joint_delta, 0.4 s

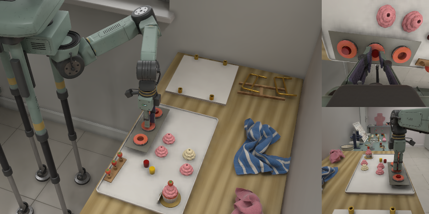R joints -39 106 80 122 71 90 102, 585 -166 882, 0 0 -100, -11 -99 0, 19. Torso joints 591. Camera 783 -1217 1940, -10 73 -68, 99 14 0

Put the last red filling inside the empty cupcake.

R501501501499499502500510
